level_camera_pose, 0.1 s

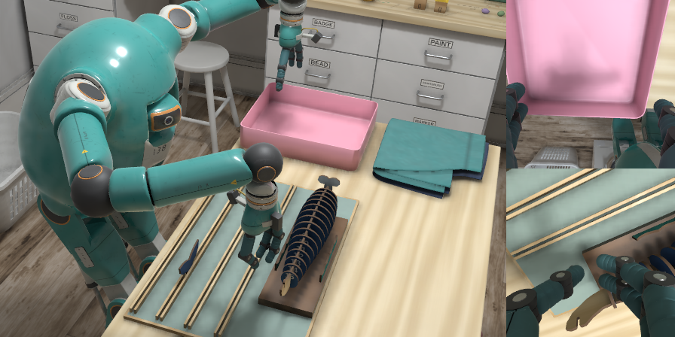R 50 940 1059, 2 100 5, 64 -5 77, 13, tips 0 -15 146, 12 14 147, -12 16 147. L 127 873 1728, 1 100 0, -34 0 -94, 126, tips 0 75 145, 12 -74 147, -12 -74 147. Base. Camera 1062, 2 57 82, 100 -4 0
R512735515502600505564495577013t500500500i500500500m500500500 L532718682501600500466500406126t500500500i500500500m500500500 B500500500

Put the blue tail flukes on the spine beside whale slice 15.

R504737519502600504583497556012m500499499
